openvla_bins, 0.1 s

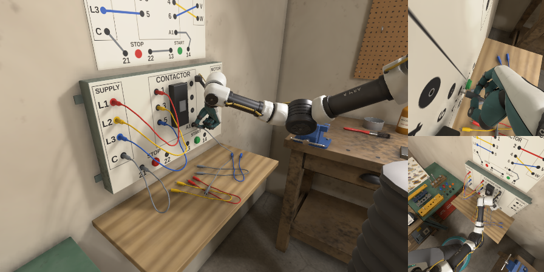R -23 -30 930, -59 76 27, 56 14 82, 1, tips 18 34 107, 19 56 109, 6 45 63, -11 43 55, -22 42 50. Base. Camera 549, -2 -91 -41

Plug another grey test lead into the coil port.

128 128 128 128 128 128 0 128 128 128 128 128 128 128 128 128 128 128 128 128 128 128 128 128 128
